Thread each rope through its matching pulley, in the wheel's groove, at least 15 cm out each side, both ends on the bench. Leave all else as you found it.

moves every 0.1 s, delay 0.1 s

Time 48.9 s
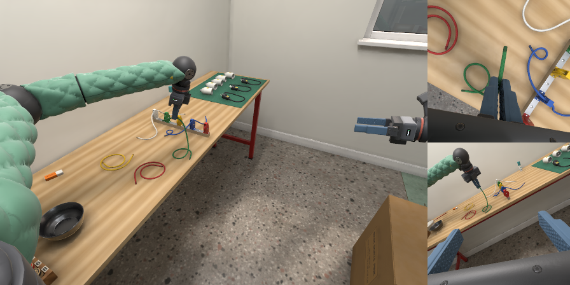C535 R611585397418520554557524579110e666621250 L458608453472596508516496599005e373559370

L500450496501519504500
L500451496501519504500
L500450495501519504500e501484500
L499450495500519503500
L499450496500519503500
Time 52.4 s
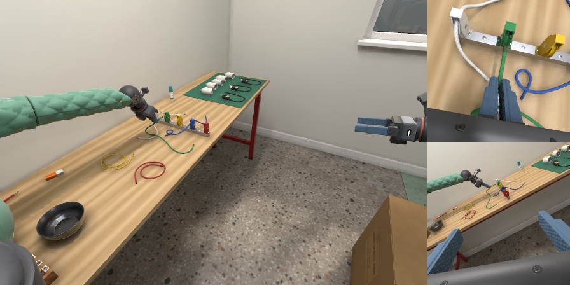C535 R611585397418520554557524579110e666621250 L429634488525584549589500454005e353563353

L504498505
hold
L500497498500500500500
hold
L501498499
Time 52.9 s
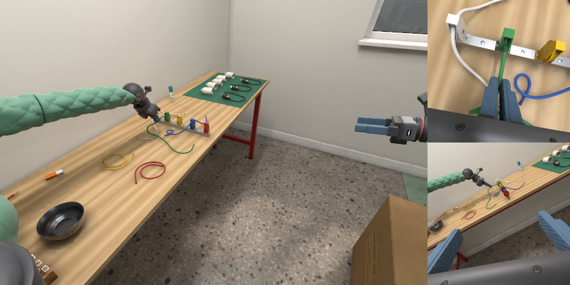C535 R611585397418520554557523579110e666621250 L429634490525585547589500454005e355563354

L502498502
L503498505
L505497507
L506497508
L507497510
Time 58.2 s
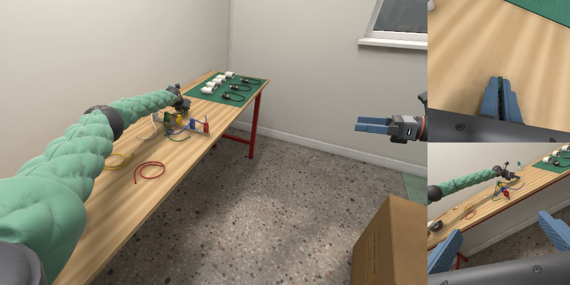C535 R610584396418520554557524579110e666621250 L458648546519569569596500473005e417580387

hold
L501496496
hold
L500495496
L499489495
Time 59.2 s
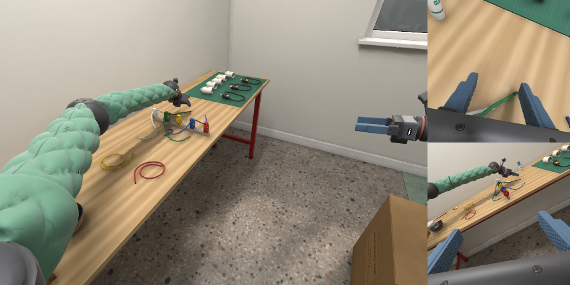C535 R611584396418520554557524579110e666620249 L455634540518571568597500474059e400569383

L484465456496499501500
L484471454496500501500
L481477450496500500500
L480485448496500500500
L479491447496499501500
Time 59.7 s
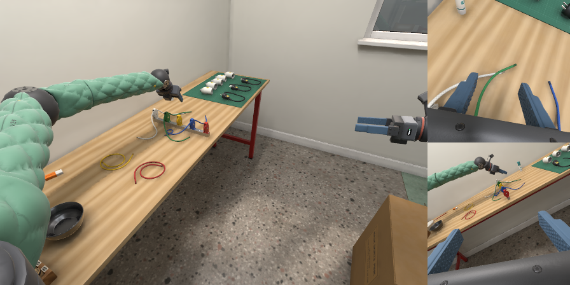C535 R611585397418520554557524579110e666621250 L447621520516574565597500476059e378561373

L480496446496499501500e467495477
L480500445496500501500e467495474
L479503445496500501500
L478506445495499501500
L479509446495499501500
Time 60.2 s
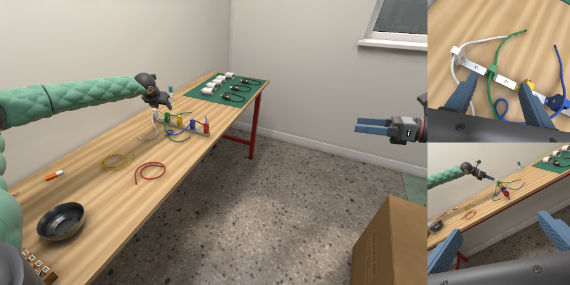C535 R611585397418520554557524579110e666621250 L436621491514579560597500477059e353559353

L480511447496500500500
L480512447496500500500
L479511448496499501500
L480511448496499501500
L479512447496499501500
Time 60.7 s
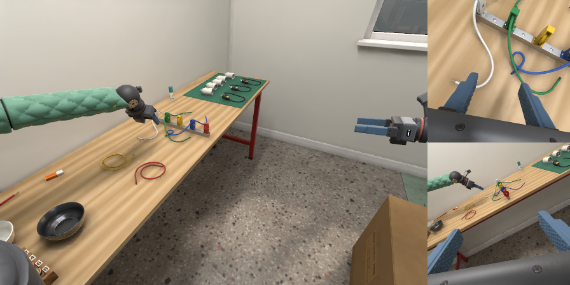C535 R611585397418520554557524579110e666621250 L425627464512582555598500479059e338558335

L479513447496500501500
L479512448496500501500
L480511449496499501500e484499469
Re497503506 L480511448496499501500e483501467
L481511451496499500500
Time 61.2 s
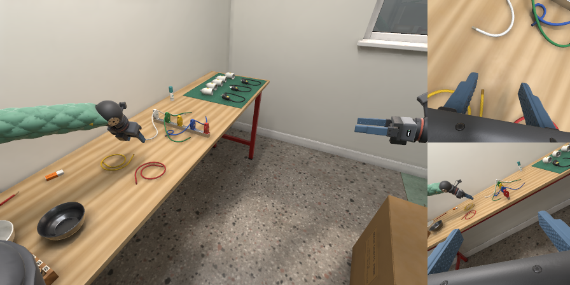C535 R611585397418520554557524579110e666621251 L415633438510586550598501480059e327556315

L485508461
L490506473498500501500
L496502485
L498499495499500500500
hold
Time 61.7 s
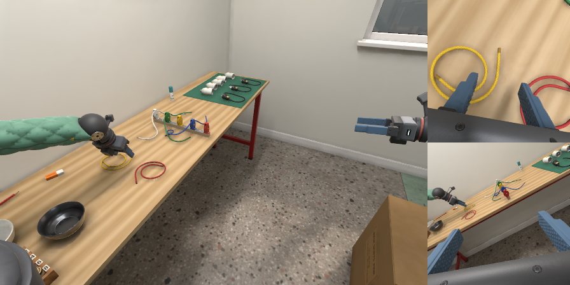C535 R611585398418520554557524579110e666621251 L409637424509588547598501481059e323555306

L500498499
L501499499500500500460
L502505502500499500460
L503512507500499500460
L504518509500499500468
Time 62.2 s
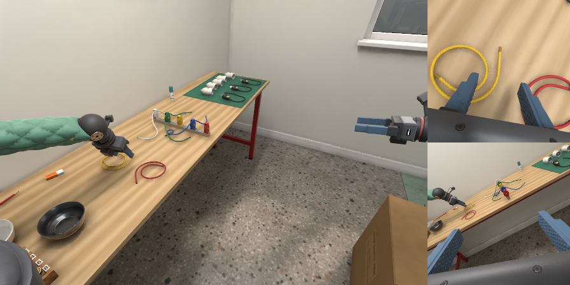C535 R611585397418520554557524579110e666621251 L409639424509588547598500482037e324555308

L503520508500498500500
L502517504
L500512501
L500508498
L501505498
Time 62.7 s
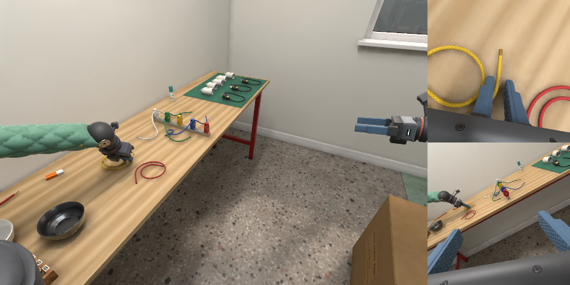C535 R611585397418520554557524579110e666621251 L410647427508588547599500484015e326556313

L501502499
hold
hold
L500499499500500500484
hold
hold
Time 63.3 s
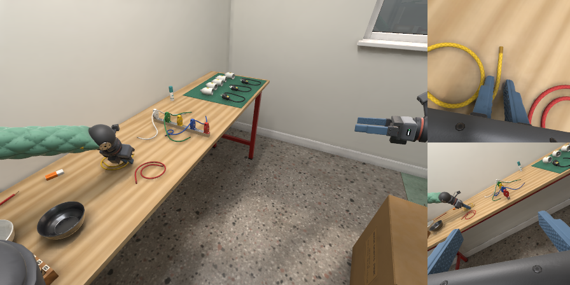C535 R611585397418520554557524579110e666621251 L410649428508588547599500484013e326556313

hold
L501495500
L502487501
L502474503501501500500
L502461505502502500500
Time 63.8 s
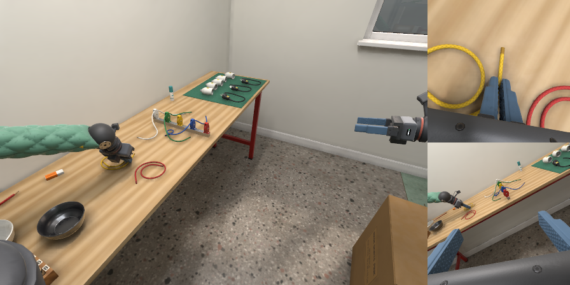C535 R611585397418520554557524579110e666621251 L410646428508588547599500484005e326556312

L503451508502502500500e499501499
L503444511502502499500e500502501
L504440513503503499500e501501503
L504440514503503499500e502500506
L504441514503503499500e504500509
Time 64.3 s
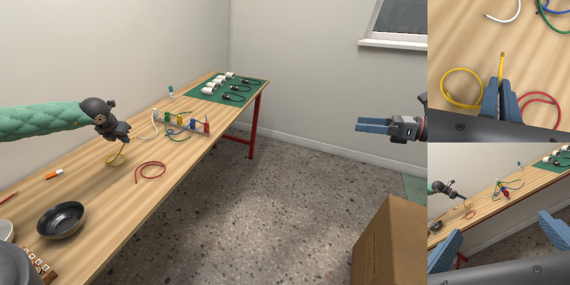C535 R611584397418520554557524579110e666621251 L412620434511586550598500479005e324555310

L504441514503503499500e505501511
L504441514503503499500e506500514
L504442514503503499500e507500516
L504442514503503499500
L505440514503503499500
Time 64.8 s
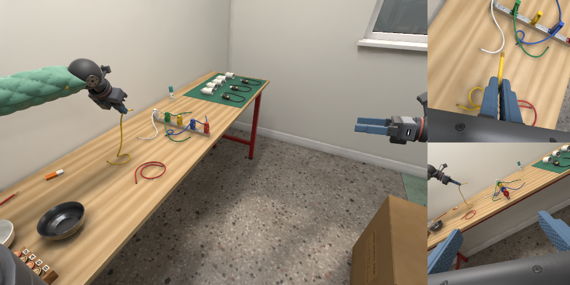C535 R611585397418520554557524579110e666621251 L413591442516583553596499474005e326556314

L506442514503503499500
L507443516503503500500
L511456520503503500500
L520483527503503499500
L526513528503503499500
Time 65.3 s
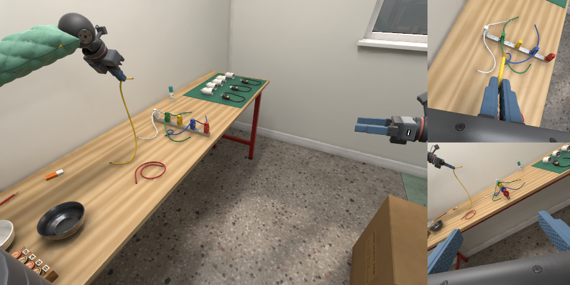C535 R611585397418520554557524579110e666621251 L418565451520580556595499468005e332554326

L526534524503503499500
L523546519503503499500
L522549517503503499500
L523550516503503499500
L523550516503503499500
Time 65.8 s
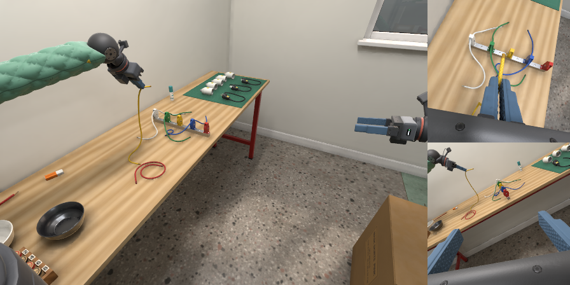C535 R611585397418520554557524579110e666621251 L430585464524578558593499463005e338555334

Re497501505 L522550517503503499500e516504523
L523551517503503499500
L520548516504503499500
L518551512503503499500
L513550509503503499500
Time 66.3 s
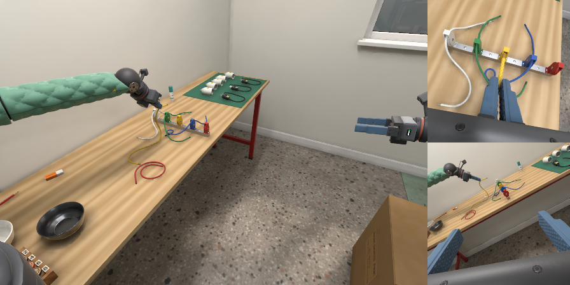C535 R611585397418520554557524579110e666621250 L440609472528575560591500458005e343558342

L508548504503503499500
L504541500
L501527498501501500500
L500514497
L500505497
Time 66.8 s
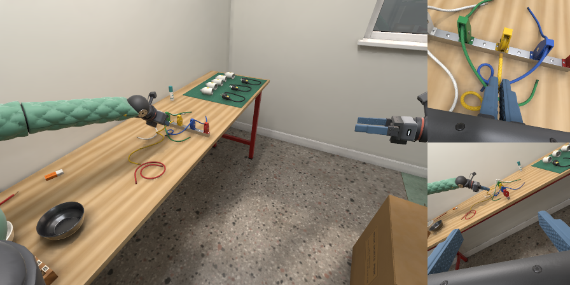C535 R611585397418520554557524579110e666621250 L444633475532572562589500454005e347563346

hold
hold
hold
L502497503
L505495506500501500500
L508494509
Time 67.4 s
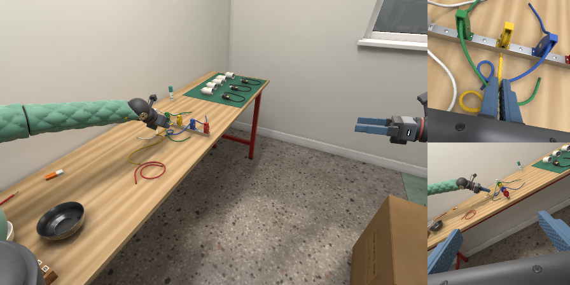C535 R611585397418520554557524579110e666621251 L445634476532572562589500454005e348563347

L509494510e514500515
L508495509501501500500
L505494507
L503497502
hold
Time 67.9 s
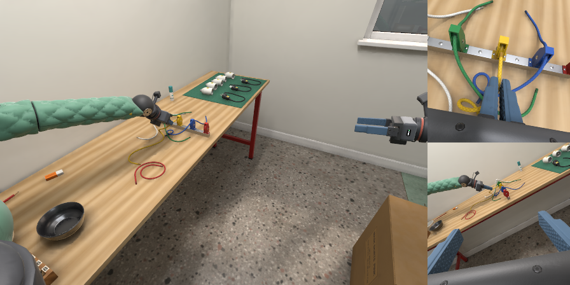C535 R611585397418520554557524579110e666621250 L448633480533572562588500453005e351563350

L501498498
hold
hold
L500498499
L499498500
L500498502
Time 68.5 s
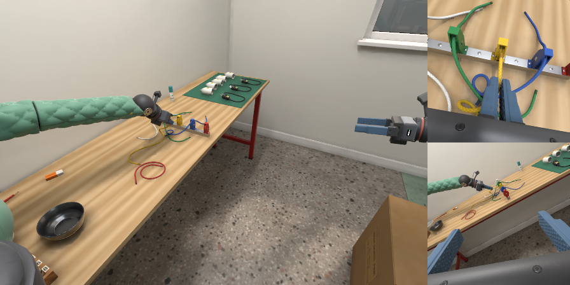C535 R611585397418520554557524579110e666621250 L448632481533571562588500453005e351563351

L503498504
L505498507
L506498510
L506498512
L507498512
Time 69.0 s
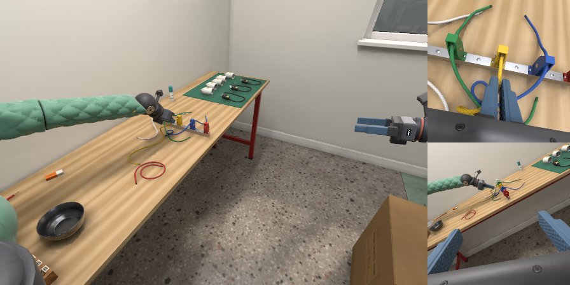C535 R611585397418520554557524579110e666621250 L450633485533572562588500453005e354563353

L507498513
L507498514
L507498513
L506498510
L503498505
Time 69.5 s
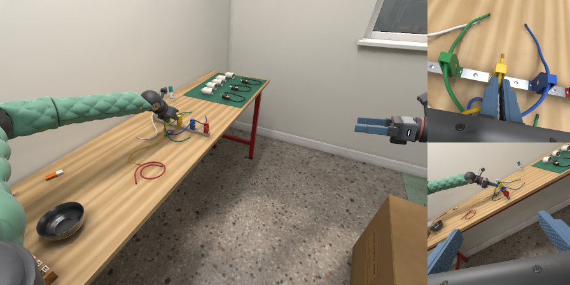C535 R611585397418520554557524579110e666621250 L453633492533572562588500453005e359565359

L502498501
hold
hold
L500498499500500500523
hold
hold
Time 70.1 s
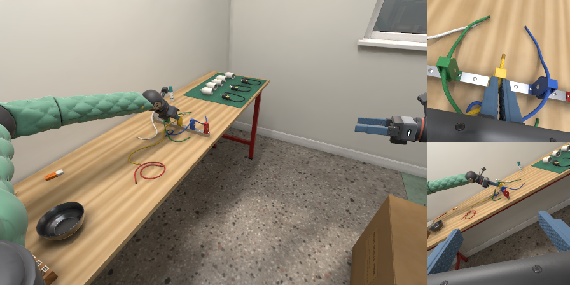C535 R611585397418520554557524579110e666621250 L453633494533572562588500453019e361565360

hold
hold
L503498503497500502500e514499511
L506499509494500503500e524499520
L510499515492499505500
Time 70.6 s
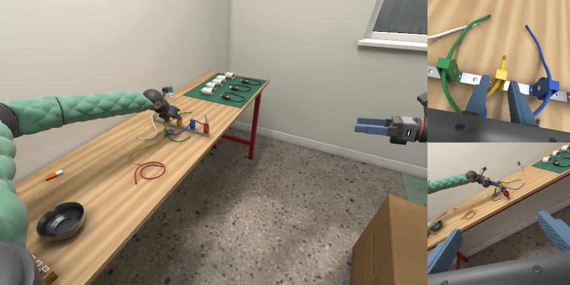C535 R611585397418520554557523579110e666621250 L455633496532575559588500453028e364564363

L510501517490499506500
L510499516490499505500
L507499512492499504500
L504498506496499503500
hold
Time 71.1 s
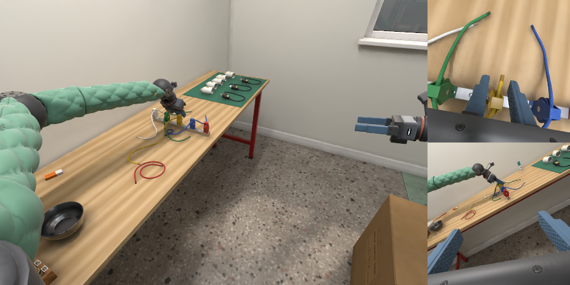C535 R611584396418520554557524579110e666621250 L458634503525584547589500454028e376563371

R500498498
L500497498500500500472
hold
R501499499 L500498499
hold
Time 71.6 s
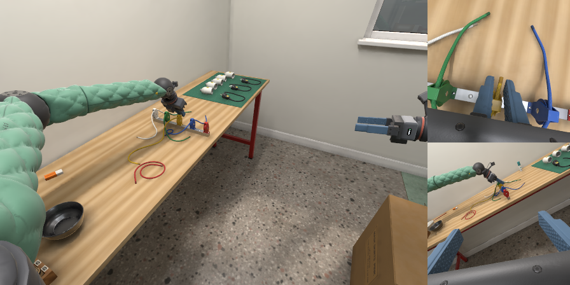C535 R611584397418520554557524579110e666621250 L458634503524585547589500454004e376563371

hold
hold
L501498499
L503498504
L507498511
L512498521502497499500
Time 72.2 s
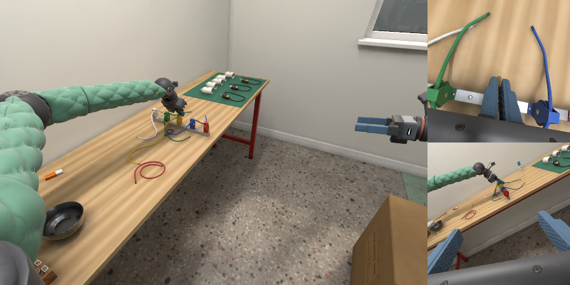C535 R611584397418520554557524579110e666621250 L459634504524585547589500454004e377564372

L517499528505494498500
L519501534508491498500
L520504537509489498500e548510522
L520508537508489497500e552512521
L520513536508490497500
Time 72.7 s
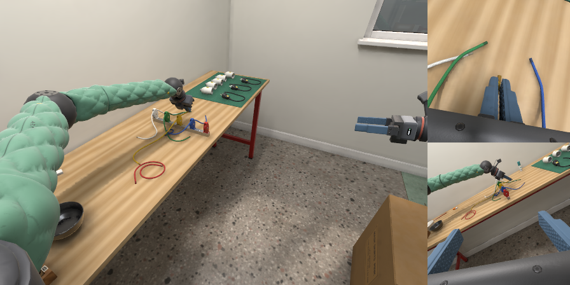C535 R611585397418520554557524579110e666621250 L468636522520579558594500467004e396567382

L517518532
L516521529
L511519520502499500500
L507514510
L502506502
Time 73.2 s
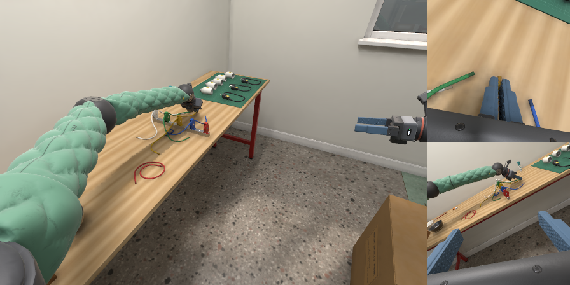C535 R611585396418520554557524579110e665621249 L475646536518575564596500473004e414574387

hold
hold
hold
L501498498500500500511
hold
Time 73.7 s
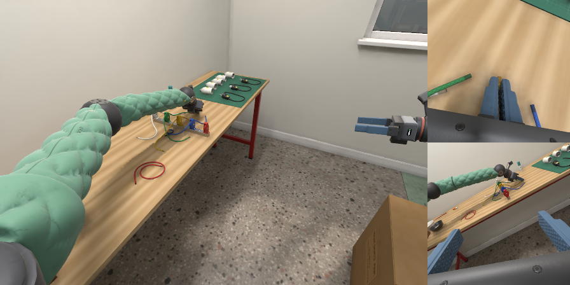C535 R611585396418520554557524579110e665621250 L475648537518574564596500473004e417576387

L500497498
hold
hold
L499490496
L498482494500502501540
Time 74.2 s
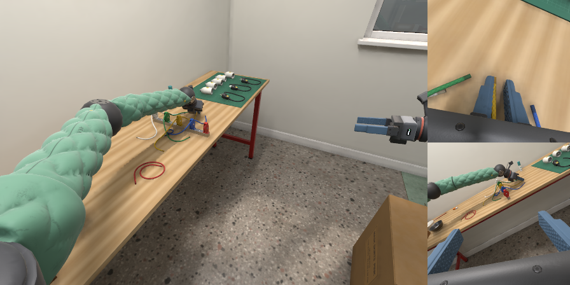C535 R610585396418520553557524579110e665621250 L475648537518574564596500473015e416576387

L497473490499508502540
L497467486498514503524
L494466482497518503500
L493469477497519503500
L491473474497519503500
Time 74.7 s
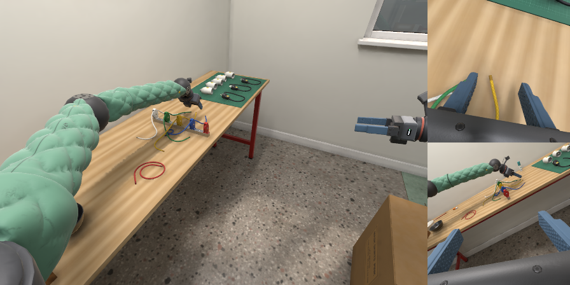C535 R610585396418520554557524579110e665621250 L474636532525577559591503458060e407571385

L490475471497519504500
L490478470497520504500
L489478468497520503500
L489482467497520503500
L488484467497519503500
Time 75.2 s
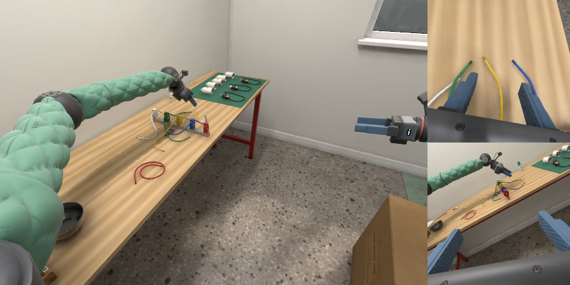C535 R611585396418520554557524579110e665621250 L468623517539582542568505427060e389566378

L488489465497519504500e488497494
L487492465497519504500
L487495464497520504500
L486497463497520503500
L486499463497519503500
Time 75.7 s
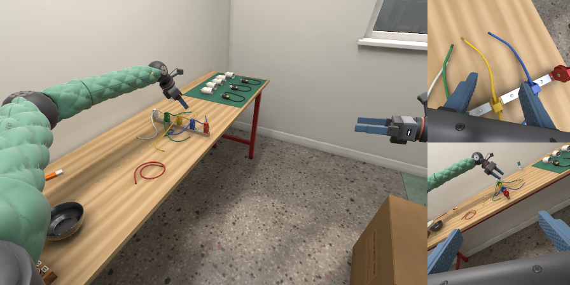C535 R611585397418520554557524579110e666621250 L462620499545586524539505408060e377565372

L486499464497519504500
L486501463496520504500
L487502464496519504500
L485504463497519504500
L486504463499520504500
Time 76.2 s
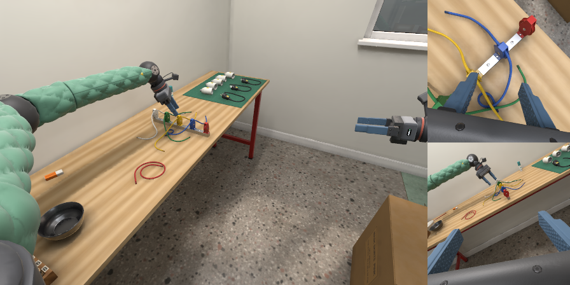C535 R611585397418520554557524579110e666621250 L454621481544590504506502400060e368564366

L485505463500520503500e491498494
L486505465501519503500e490498492
L485505464502519503500
L486507464502519504500
L485507465502519504500
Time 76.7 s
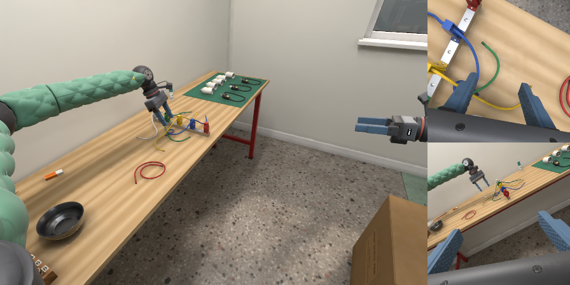C535 R611585397418520554557524579110e666621250 L448623465538592493474503403060e360563360

L485506465502519503500
L485506465502519503500
L485507464502519503500
L486506465502519503500
L485506464502519503500
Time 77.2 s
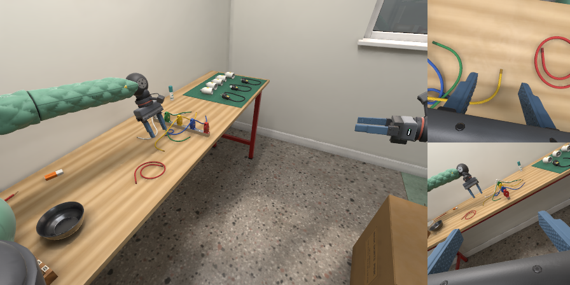C535 R611585397418520554557524579110e666621250 L440628447529595486443505418060e351562351

L485506465502519503500
L485506465502519503500
L484506465503519503500
L485506465503519503500
L485506466502519503500
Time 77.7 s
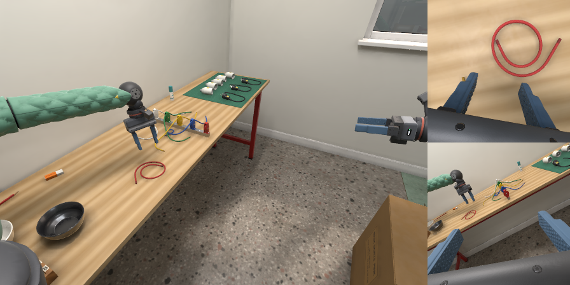C535 R611585397418520554557524579110e666621250 L431633427517597482416505446060e341560339

L485506466502519503500
L485506466502519503500
L485506466502518503500
L488504472502515503500
L492502481501510502500
